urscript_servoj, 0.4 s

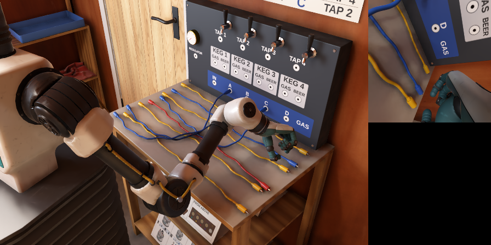R joints 21 25 94 -12 -78 2, 510 -493 54, -13 -53 -83, 97 -24 0, 14, tips 17 26 107, 17 68 108, 6 43 74, -10 40 66, -21 39 60. Torso joints 287. Base. Camera -286 -721 754, 65 49 -58, 58 -81 -4
servoj([0.3723, 0.4276, 1.6326, -0.2100, -1.3588, 0.0269])
rq_move(217)
set_thumb([0.017, 0.026, 0.107])
set_index([0.017, 0.068, 0.108])
set_middle([0.006, 0.043, 0.074])
set_ring([-0.010, 0.040, 0.066])
set_little([-0.021, 0.039, 0.060])
set_torso([0.287])
set_base([0.000, 0.000, 0.0000])

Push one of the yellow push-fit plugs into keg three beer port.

servoj([0.3457, 0.3139, 1.4646, -0.5565, -1.1823, 0.0086])
set_thumb([0.018, 0.025, 0.107])
set_middle([0.006, 0.044, 0.074])
set_base([0.000, 0.000, -0.0001])
